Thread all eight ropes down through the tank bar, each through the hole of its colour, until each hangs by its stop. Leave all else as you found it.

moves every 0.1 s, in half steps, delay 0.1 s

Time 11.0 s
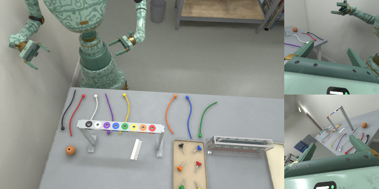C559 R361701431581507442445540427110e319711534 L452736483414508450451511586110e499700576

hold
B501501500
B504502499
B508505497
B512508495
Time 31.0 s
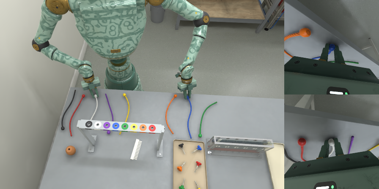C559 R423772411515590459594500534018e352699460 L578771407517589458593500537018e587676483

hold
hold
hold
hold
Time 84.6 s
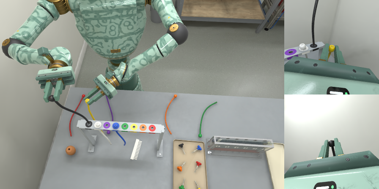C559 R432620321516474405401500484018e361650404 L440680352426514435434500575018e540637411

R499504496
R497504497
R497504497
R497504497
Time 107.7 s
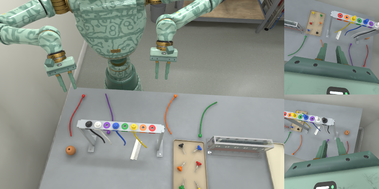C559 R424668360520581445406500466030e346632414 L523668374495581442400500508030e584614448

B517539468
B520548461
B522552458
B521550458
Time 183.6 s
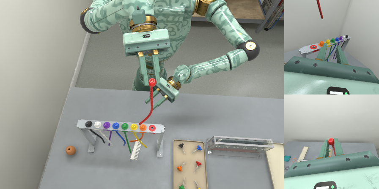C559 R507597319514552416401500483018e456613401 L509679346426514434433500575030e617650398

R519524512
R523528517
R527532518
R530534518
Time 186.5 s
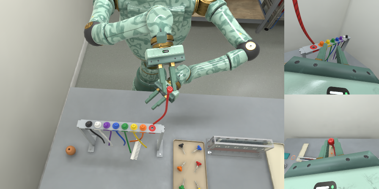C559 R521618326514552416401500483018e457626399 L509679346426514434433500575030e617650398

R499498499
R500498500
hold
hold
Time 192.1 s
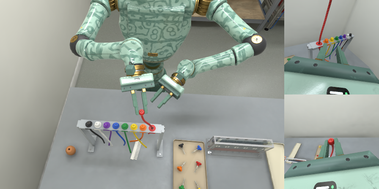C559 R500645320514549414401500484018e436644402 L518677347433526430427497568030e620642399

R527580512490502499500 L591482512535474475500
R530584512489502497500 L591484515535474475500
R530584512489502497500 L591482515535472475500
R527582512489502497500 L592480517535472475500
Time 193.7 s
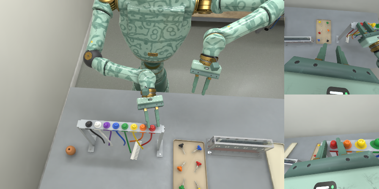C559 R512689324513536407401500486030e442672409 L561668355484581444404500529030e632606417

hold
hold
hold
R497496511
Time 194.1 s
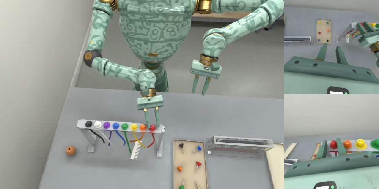C559 R512689324513536407401500486030e442672408 L561668355484581444404501529030e632606417

R495490526
R492482548
R490474565
R488464567
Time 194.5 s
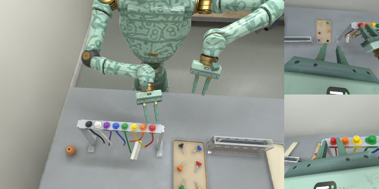C559 R511686332513536407401500486030e439674410 L561668355484581444404500529030e632606417

R490454560
R491448555
R492442551
R494444547
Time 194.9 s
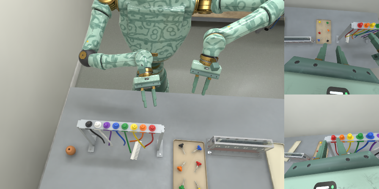C559 R509676345513536408401500486030e435675412 L561668355484581444404500529030e633606417

R495450540
R496464527
R497476514
R499490507
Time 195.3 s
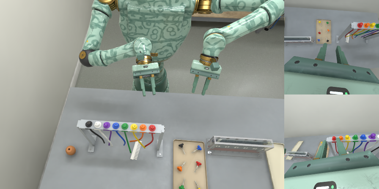C559 R508667352513536408401500486030e435675412 L561668355484581444404500529030e632606417

R500496503
hold
hold
hold
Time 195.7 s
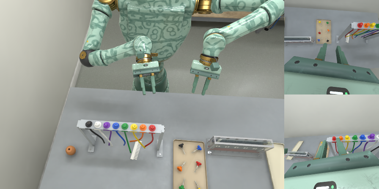C559 R508666352513536408401500486030e436675412 L561668355484581444404500529030e632606417

hold
hold
hold
hold
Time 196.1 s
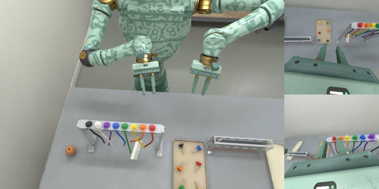C559 R508666352513536407401500486030e436675412 L561668355484581444404501529030e632606417

done
